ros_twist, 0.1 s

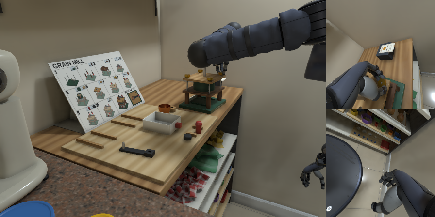R 96 -291 487, -37 0 -93, 93 0 -37, 60, tips 15 9 125, 21 84 126, 4 85 125, -12 85 122, -28 87 109. L 528 -15 1069, 0 1 -100, -88 48 1, 19, tips 16 -31 124, 24 -63 125, 6 -65 124, -10 -41 62, -21 -39 56. Camera -155 956 1308, 71 -61 -35, -65 -76 -1

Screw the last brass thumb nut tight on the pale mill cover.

right_twist: {linear: {x: 0.000, y: 0.000, z: 0.000}, angular: {x: 0.00, y: 0.00, z: 0.00}}
right_gripper: {position: 0.060}
right_thumb: {thumb_x: 0.000, thumb_y: 0.000, thumb_z: 0.000}
right_index: {index_x: 0.000, index_y: 0.000, index_z: 0.000}
right_middle: {middle_x: 0.000, middle_y: 0.000, middle_z: 0.000}
right_ring: {ring_x: 0.000, ring_y: 0.000, ring_z: 0.000}
right_little: {little_x: 0.000, little_y: 0.000, little_z: 0.000}
left_twist: {linear: {x: 0.001, y: -0.004, z: -0.001}, angular: {x: 0.01, y: -0.01, z: -1.78}}
left_gripper: {position: 0.004}
left_thumb: {thumb_x: -0.008, thumb_y: -0.011, thumb_z: -0.004}
left_index: {index_x: 0.000, index_y: 0.000, index_z: 0.000}
left_middle: {middle_x: 0.000, middle_y: 0.000, middle_z: 0.000}
left_ring: {ring_x: 0.000, ring_y: 0.000, ring_z: 0.000}
left_little: {little_x: 0.000, little_y: 0.000, little_z: 0.000}
